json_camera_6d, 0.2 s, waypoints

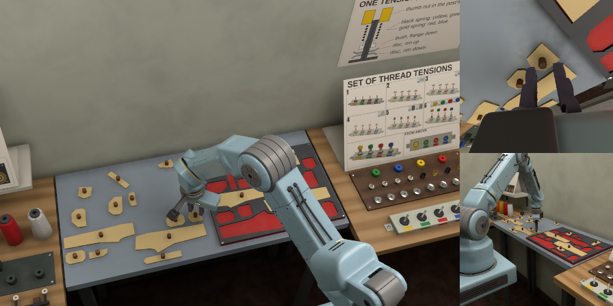R -107 161 1539, -5 62 78, 94 30 -18, 21. Base. Camera 1343, 5 -63 -78
{"arm": {"position": [-0.107, 0.161, 1.539], "rotation": [0.346, -0.722, 0.599, 0.937, 0.298, -0.182], "gripper": 0.021}, "base": [0.000, 0.000, 0.000]}

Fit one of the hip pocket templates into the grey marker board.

{"arm": {"position": [-0.108, 0.164, 1.543], "rotation": [0.344, -0.722, 0.600, 0.938, 0.298, -0.178], "gripper": 0.021}, "base": [0.000, 0.000, 0.000]}
